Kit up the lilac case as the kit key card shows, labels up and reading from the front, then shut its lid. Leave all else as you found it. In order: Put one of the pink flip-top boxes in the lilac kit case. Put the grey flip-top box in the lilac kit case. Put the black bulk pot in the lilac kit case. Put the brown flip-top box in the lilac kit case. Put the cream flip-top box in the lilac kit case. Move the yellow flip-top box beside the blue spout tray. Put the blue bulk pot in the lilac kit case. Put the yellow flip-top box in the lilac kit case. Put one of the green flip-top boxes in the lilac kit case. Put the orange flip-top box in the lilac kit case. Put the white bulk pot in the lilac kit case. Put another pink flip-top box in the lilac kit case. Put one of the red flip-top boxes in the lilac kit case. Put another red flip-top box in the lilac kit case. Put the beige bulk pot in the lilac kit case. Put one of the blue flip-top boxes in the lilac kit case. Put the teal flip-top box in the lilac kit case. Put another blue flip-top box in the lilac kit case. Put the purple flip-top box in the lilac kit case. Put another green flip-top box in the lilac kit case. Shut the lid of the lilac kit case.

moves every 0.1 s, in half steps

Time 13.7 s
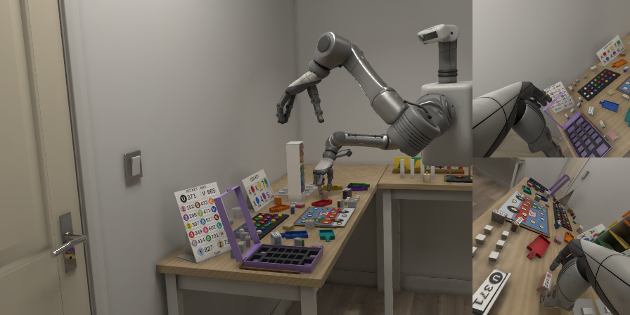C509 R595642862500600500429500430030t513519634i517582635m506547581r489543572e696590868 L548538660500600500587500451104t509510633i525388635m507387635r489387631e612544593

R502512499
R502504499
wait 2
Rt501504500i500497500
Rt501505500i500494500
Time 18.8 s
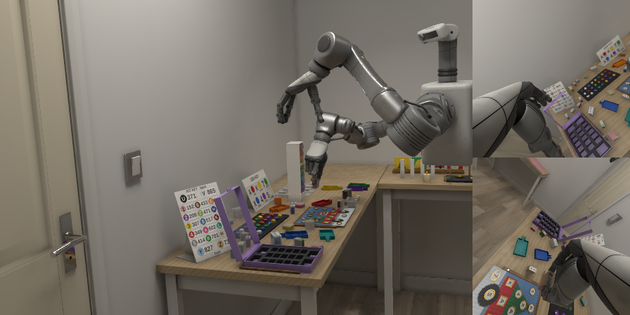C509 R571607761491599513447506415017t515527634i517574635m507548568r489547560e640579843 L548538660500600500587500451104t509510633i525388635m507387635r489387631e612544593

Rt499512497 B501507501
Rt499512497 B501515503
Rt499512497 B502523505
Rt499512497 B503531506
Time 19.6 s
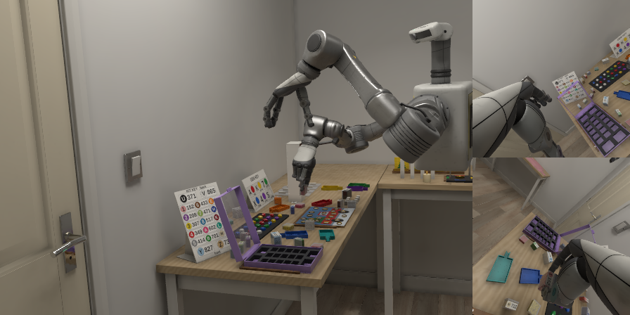C509 R556607736490599513450506413017t515527634i517574635m507548568r489547560e622579820 L537538634500600500589500454104t509510633i525388635m507387635r489387631e603544570

Rt498512497 B504557512
Rt498512497 B505560512
Rt498512497 B505562512
Rt498512497 B505563513
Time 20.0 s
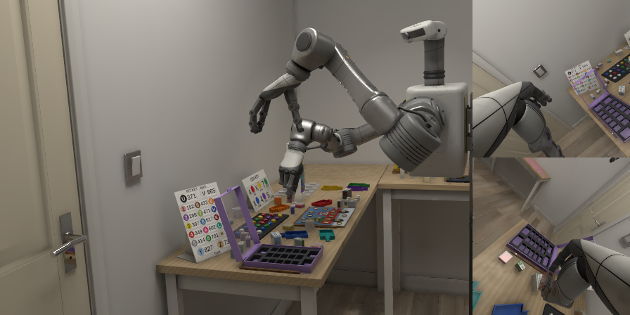C509 R540607706490599512454506411017t515527634i517574635m507548568r489547560e605579796 L525538604500600500591500458104t509510633i525388635m507387635r489387631e595544545

Rt498512497 B505562513
Rt498512497 B505560512
Rt498512497 B505557511
Rt498512497 B504553511
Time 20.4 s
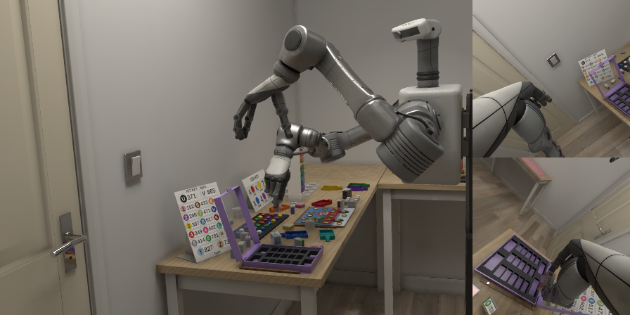C509 R527607679489599512457506410017t515527634i517574635m507548568r489547560e588579771 L515539576500600500592500461104t509510633i525388635m507387635r489387631e587544520

Rt498512497 B504549510
Rt498512497 B504544509
Rt498512497 B503537508
Rt498512497 B502529506
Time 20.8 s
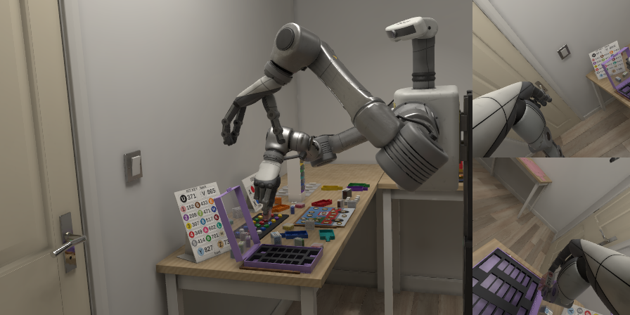C509 R518608660489599512460507409017t515527634i517574635m507548568r489547560e576579753 L509539556500600500593500463104t509510633i525388635m507387635r489387631e582543501

Rt498512497 B502522504
Rt498512497 B502514503
Rt498512497 B501506502
Rt498512497
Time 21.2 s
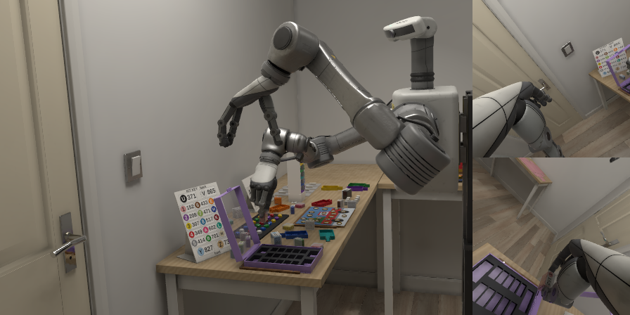C509 R515607655489599512460506408017t515527634i517574635m507548568r489547560e572579746 L507539551500600500593500464104t509510633i525388635m507387635r489387631e580543495

Rt498512497
Rt498512497
Rt498512497
Rt498512497
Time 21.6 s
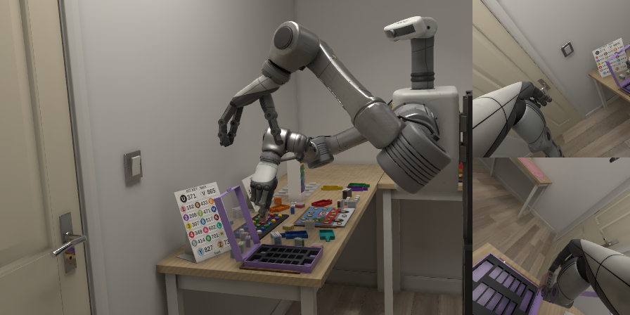C509 R515607655489599512460506408017t515527634i517574635m507548568r489547560e572579746 L508538551500600500593500464104t509510633i525388635m507387635r489387631e580544495

Rt498512497
Rt498512497
Rt498512497
Rt498512497
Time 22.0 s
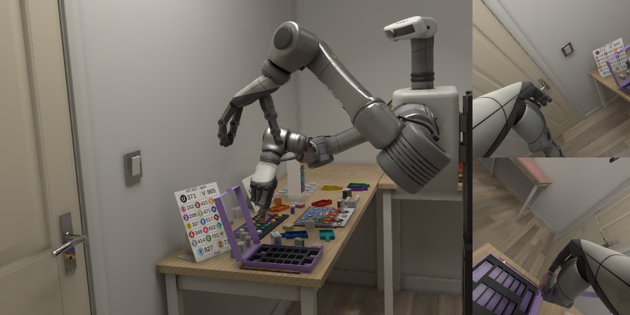C509 R515607655489599512460506408017t515527634i517574635m507548568r489547560e572579746 L508538552500600500593500464104t509510633i525388635m507387635r489387631e580544495

Rt498512497
R502492499509500501500t498512497
R503488495520502502500t498512497
R507514489530502503500t498512497
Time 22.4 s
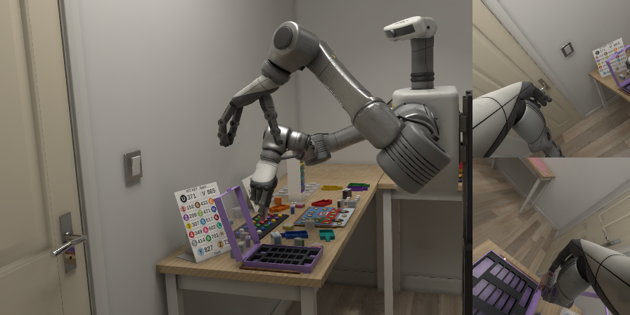C509 R515607654488597521459514410017t515527634i517574635m507548568r489547560e569576744 L508538552500600500593500464104t509510633i525388635m507387635r489387631e580544495

R511554484537502505500t498512497
R511580484527502504500t498512497
R509588489508500504500t498512497
R503584501490498503500t498512497
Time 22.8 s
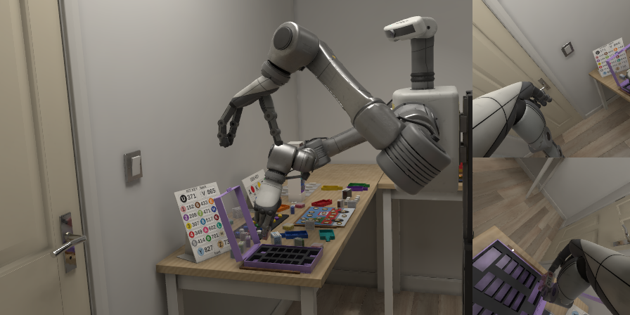C509 R517624652486593535458526413017t515527634i517574635m507548568r489547560e567579736 L508539551500600500593500464104t509510633i525388635m507387635r489387631e580544495

R497572509478498503500t498512498
R494556513478498503500t498512498
R495542510484498501500t498512497
R497524503t498512497
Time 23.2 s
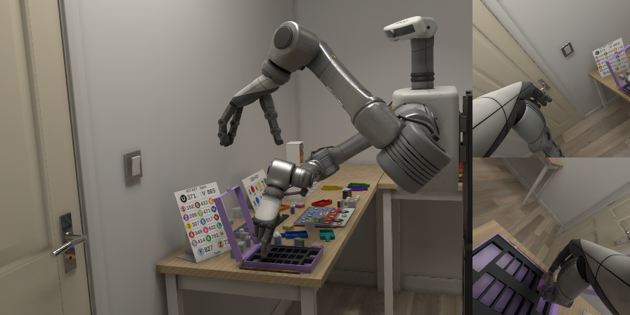C509 R515634653485596523459515410018t515527634i517573635m507548568r489547560e575589740 L508538552500600500593500464104t509510633i525388635m507387635r489387631e580544495

Rt498512497
Rt498512497
R503498503t498512497
Rt498512497
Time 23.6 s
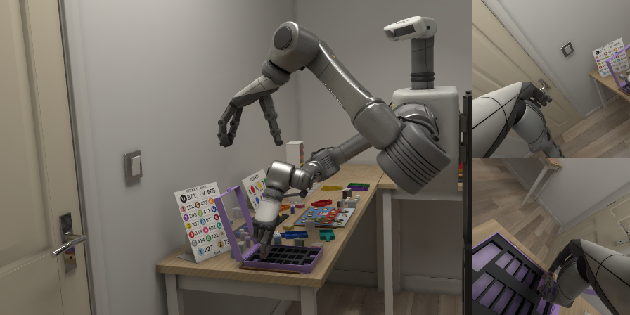C509 R515636653485596522459514410017t515527634i517573635m507548568r489547560e576590741 L508538551500600500593500464104t509510633i525388635m507387635r489387631e580544495

Rt498512497
Rt498512497
R499498504t498512497
R500500506t498512497
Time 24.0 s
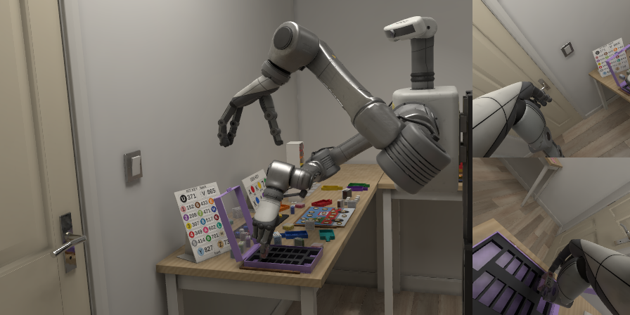C509 R515636653485596522460514410017t515527634i517573635m507548568r489547560e576590741 L508538551500600500593500464104t509510633i525388635m507387635r489387631e580544495

R501506504t498512497
R503512503t498512497
R501514504t498512497
R501510502t498512497
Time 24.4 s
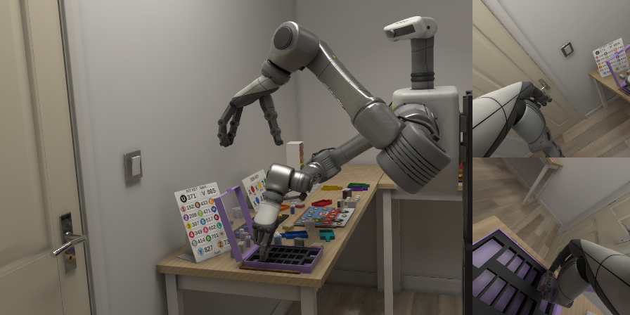C509 R515638654485596522459514410017t515527634i517573635m507548568r489547560e577591741 L508538551500600500593500464104t509510633i525388635m507387635r489387631e580544495

R502506499t498512497
R503504497t498512497
R504500494t498512497
R504500494498502501500t498512497
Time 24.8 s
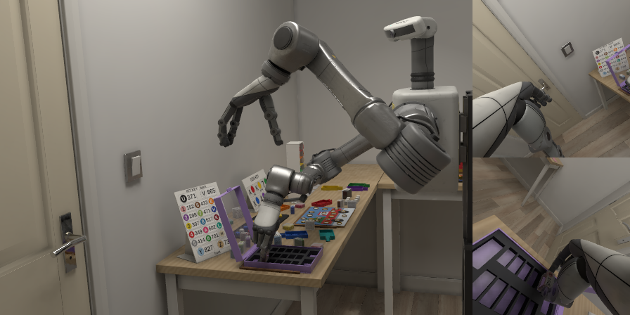C509 R515639653485596522459514410017t515527634i517573635m507548568r489547560e577592740 L508538551500600500593500464104t509510633i525388635m507387635r489387631e580544495

R504500499493502498500t498512497
R499504504487500492500t498512497
R496508512480498485500t498513497
R494510515477500482500t498514497
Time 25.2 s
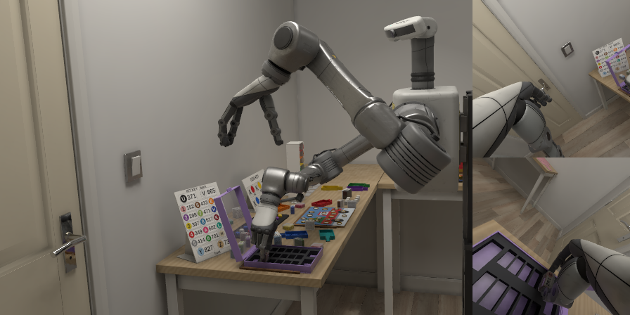C509 R515641654491599513460509409018t515527634i517573635m507548568r489547560e578592742 L508538551500600500593500464104t509510633i525388635m507387635r489387631e580544495

R492510515475500483500t498514497
R494508513479500488500t498513497
R499502509489500493500t498513497
R501500504t498513497
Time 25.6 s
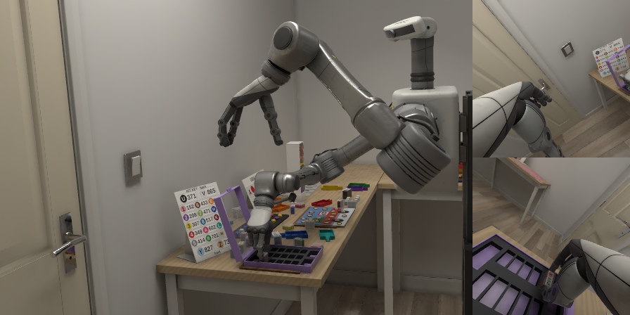C509 R513643655500600500460500408017t515527634i517573635m507548568r489547560e580593745 L508538551500600500593500464104t509510633i525388635m507387635r489387631e580544495

Rt498512497
Rt498512497
Rt499507499i501493499
R503496501t500501500i500499500
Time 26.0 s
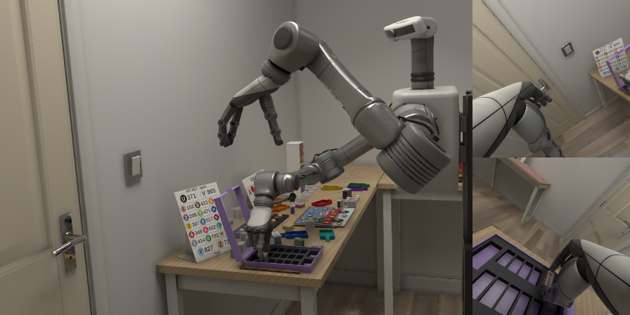C509 R513643655501600500460500408018t515527634i517574635m507548568r489547560e580593745 L508538551500600500593500464104t509510633i525388635m507387635r489387631e580544495

Rt500499500i500501500
R503496501
R503496501t500499500
Rt500499500i500501500
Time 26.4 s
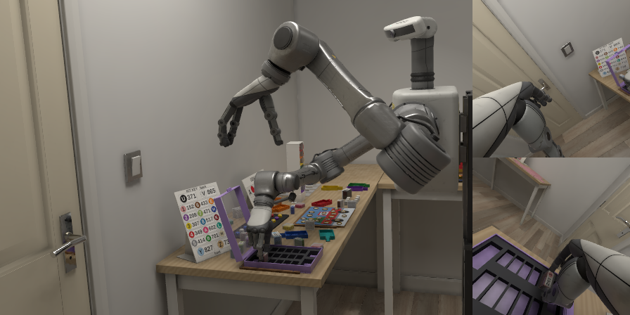C509 R513642656501600500460500408020t514525634i517575635m507548568r489547560e580592745 L508538551500600500593500464104t509510633i525388635m507387635r489387631e580544495

R503492501t500498500i500502500
R503486501
R503476501t500498500m500500502r500499502
R503464503m500499506r500498505
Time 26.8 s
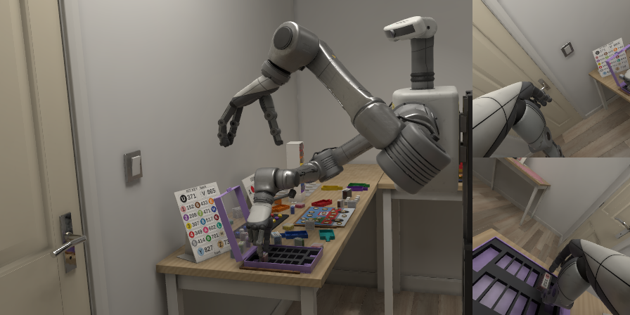C509 R513639656500600500460500408023t514524634i517577635m507548569r489546561e579591745 L508538551500600500593500464104t509510633i525388635m507387635r489387631e580544495

R515464520500494500500m500500506r500499506
R540480558499482498500i500501500m500500507r500499506
R560494592499472496500m500500506r500499505
R568500606498468494500i499501500m500499505r500498504
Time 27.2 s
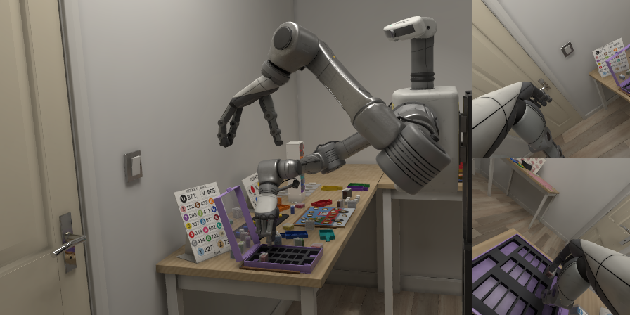C509 R522635669501600500474500403024t514523634i517578635m507547578r489544569e584586756 L508538551500600500593500464104t509510633i525388635m507387635r489387631e580544495

R571500607498468494500r500499503
R570500605500470494500m500500502
R570500605500470494500
R570500605500468494500
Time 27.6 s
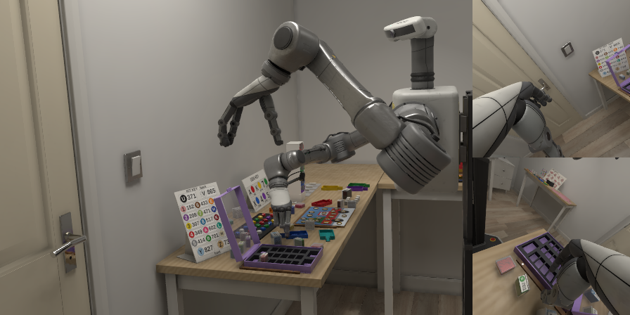C509 R535635688504600500493500400024t514523634i516579635m507547580r489544571e597579772 L508538551500600500593500464104t509510633i525388635m507387635r489387631e580544495

R571500607502468493500
R572500609503470495500
R571502607502470493500
R571502607502470493500
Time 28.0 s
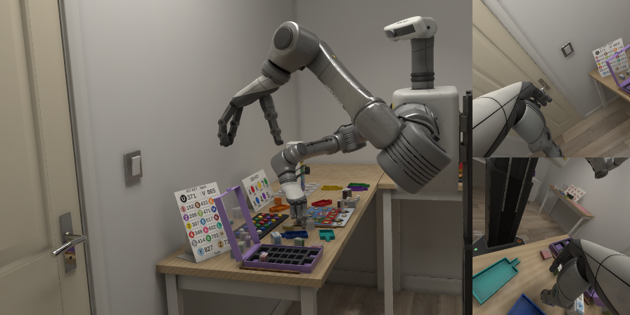C509 R551635714507600502518500402024t514523634i516579635m507547580r489544571e611572782 L508538552500600500593500464104t509510633i525388635m507387635r489387631e580544495

R571500607502470493500
R570500605503470495500
R570500605503470495500e553464527
R571502607503470495500e550462524
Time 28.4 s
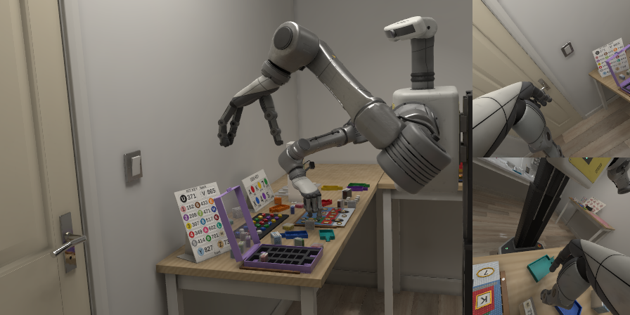C509 R566635736509600504539501408024t514523634i516579635m507547580r489544571e623565789 L508538551500600500593500464104t509510633i525388635m507387635r489387631e580544495

R571502607503470495500e549464520
R571500607503470495500e547466516
R571500607504470494500e549470514
R573502607504470494500e544470511
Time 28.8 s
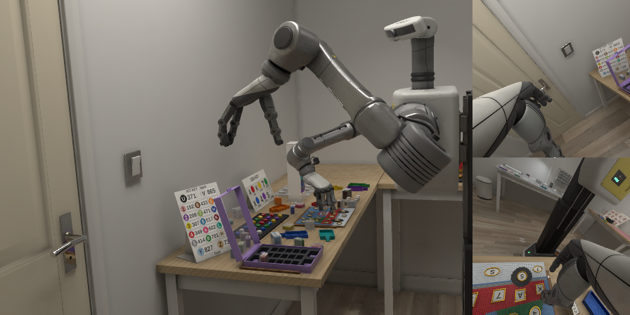C509 R579635756510599507556501417024t514523634i516579635m507547580r489544571e635557793 L508538552500600500593500464104t509510633i525388635m507387635r489387631e580544495

R572502605504470494500
R570500605505470496500
R572500605505470496500
R573500607505468496500
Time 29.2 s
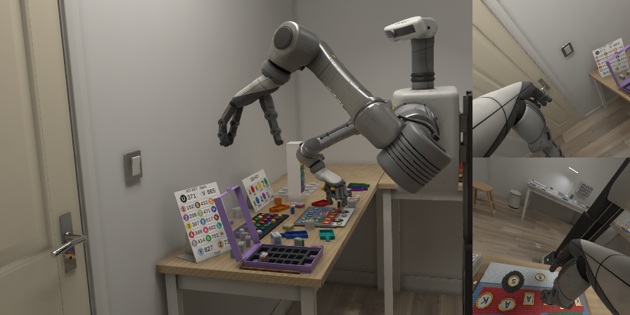C509 R596635781510599512574501433024t514523634i516579635m507547580r489544571e645551795 L508538552500600500593500464104t509510633i525388635m507387635r489387631e580544495

R573500607505468496500
R570500603505470496500
R565500596506472498500
R560500586506474498500
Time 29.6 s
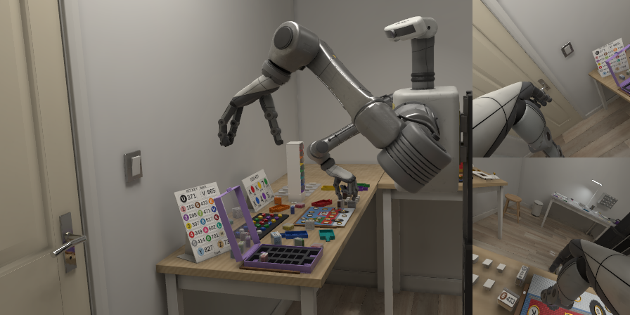C509 R609636802508598516587501450024t514523634i516579635m507547580r489544571e654545795 L508538552500600500593500464104t509510633i525388635m507387635r489387631e580544495

R550502570506476498500
R538504551504482499500
R524504534502488499500
R512502517
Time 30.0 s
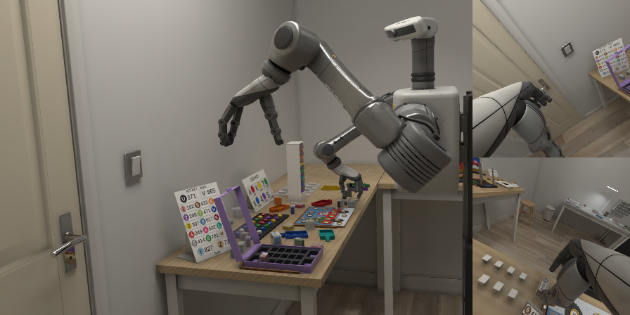C509 R616636812507598519592501461024t514523634i516579635m507547580r489544571e659543795 L508538552500600500593500464104t509510633i525388635m507387635r489387631e580544495

hold
R504498499502500499500
hold
hold
hold
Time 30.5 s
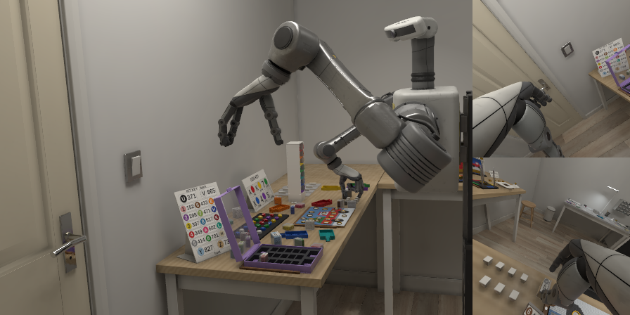C509 R616636812507598519592501461024t514523634i516579635m507547580r489544571e659543794 L508538552500600500593500464104t509510633i525388635m507387635r489387631e580544495

hold
R499500498
hold
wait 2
R501510497500506500500t499496500i500503500
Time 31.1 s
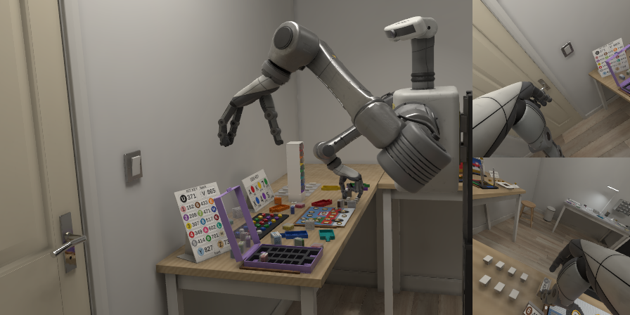C509 R616637812507598519592501461024t514523634i516579635m507547580r489544571e659543795 L508538552500600500593500464104t509510633i525388635m507387635r489387631e580544495

R499522498500512500500
R499528498i500503500e484516501
R500526500
R500518500
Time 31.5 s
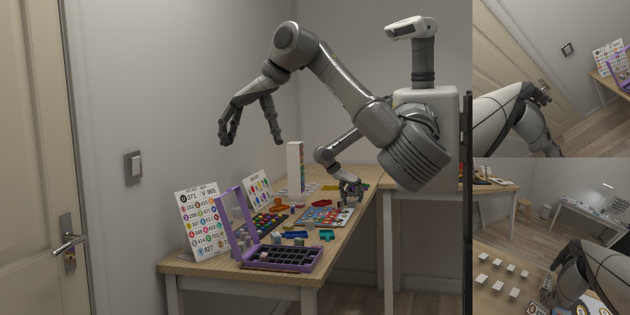C509 R616642812508598519590501456029t513519634i516582635m507547580r489544571e657546795 L508538552500600500593500464104t509510633i525388635m507387635r489387631e580544495

R502512499
R502504499
hold
hold
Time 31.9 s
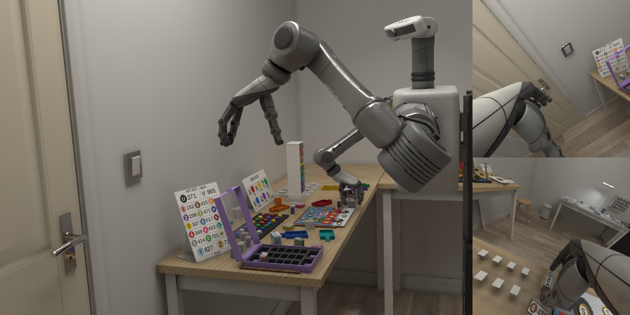C509 R616644812508598519590501456029t513519634i516582635m507547580r489544571e656547795 L508538552500600500593500464104t509510633i525388635m507387635r489387631e580544495

Rt501504500i500497500
Rt501506500i500495500
hold
Rt501504500i500495500
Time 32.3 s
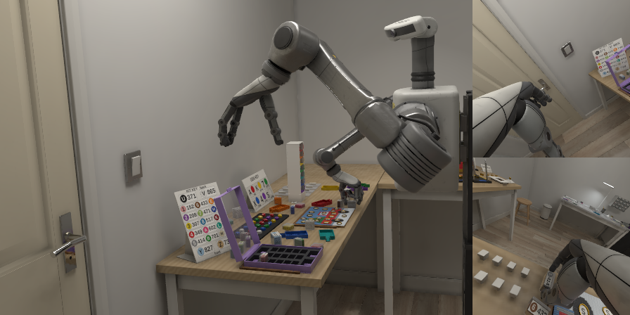C509 R616644812508598519590501456022t514524634i516579635m507547580r489544571e656547795 L508538552500600500593500464104t509510633i525388635m507387635r489387631e580544495

Rt501504500i500495500
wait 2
Rt500507498i501493498m500500498r500500498
Rt501511497i502488497m500500496r500500497
Rt501512497r500500497
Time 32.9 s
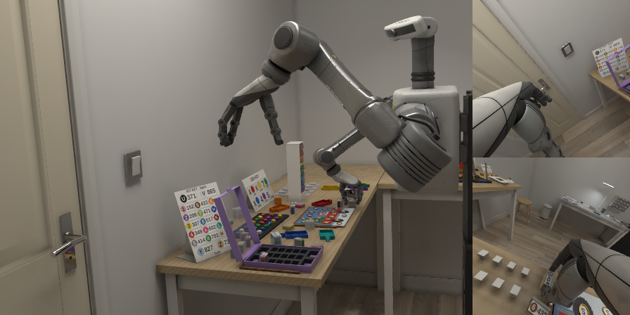C509 R616644812508598519590501456018t515527634i517575635m507547579r489544570e656547795 L508538552500600500593500464104t509510633i525388635m507387635r489387631e580544495

R502494499t501512497i501488497m500500497r500500497
R502486499t501512498m500500497r500500497
R502476499t501511498m500500497r500500497
R502466499t501511498m500500497r500501497
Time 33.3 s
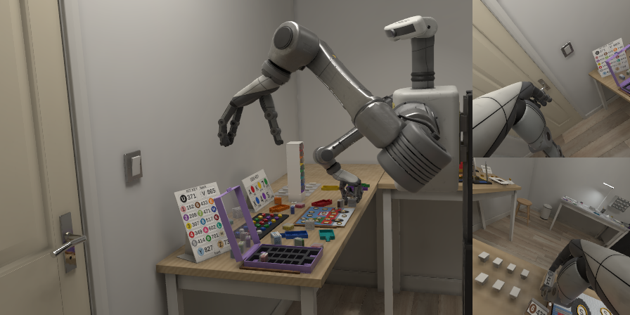C509 R616641812508598519590501456017t515528634i516574635m507547574r489544566e657545795 L508538552500600500593500464104t509510633i525388635m507387635r489387631e580544495

R501470497t501512497m500500497r500501497
R502484499t501512497m500500497r500501497
Rt501512497m500500497r500501497
R500498500t501511498m500500497
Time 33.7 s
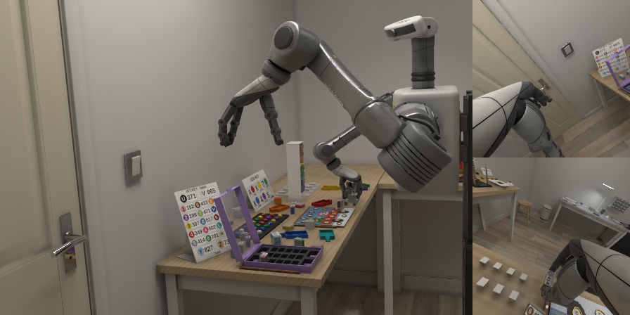C509 R616637812508598519590501456017t515528634i516574635m507547571r489545562e658543795 L508538552500600500593500464104t509510633i525388635m507387635r489387631e580544495

Rt501511498m500501498r500501498
R496490487500504500500t501511497m500501498r500501499
R486476465499512498500t501512497i502489498
R474464439497522499500t501512497
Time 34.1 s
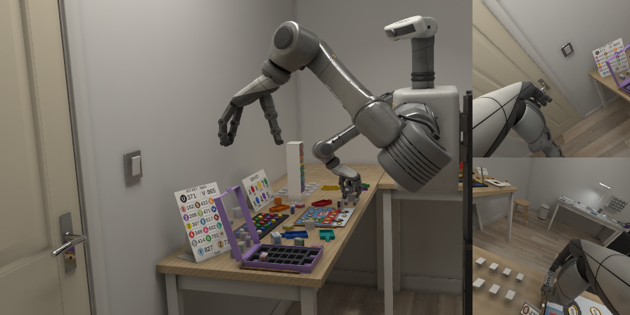C509 R614635808509598519588501452017t515528634i516574635m507548568r489546560e657542795 L508538552500600500593500464104t509510633i525388635m507387635r489387631e580544495

R462460416496528499500t500512498
R454460399495530497500t500511497i501488497
R450460392495532497500t500511497
R449464390496534499500t500511497
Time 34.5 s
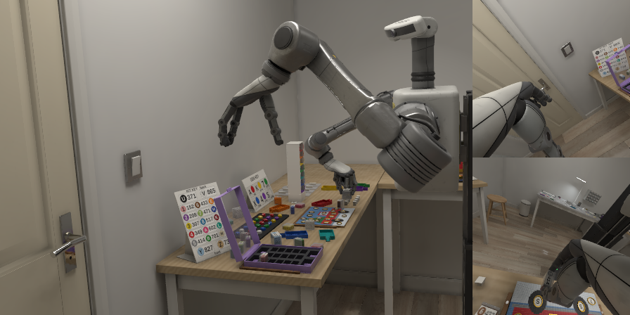C509 R605627788514598514576499435017t515528634i516574635m507548568r489546560e653542795 L508538552500600500593500464104t509510633i525388635m507387635r489387631e580544495

R449468388496534501500t500512497
R448470387494532502500t501512497e465506501
R449472388494530502500t501512497e460506500
R448474387495530504500t501512497
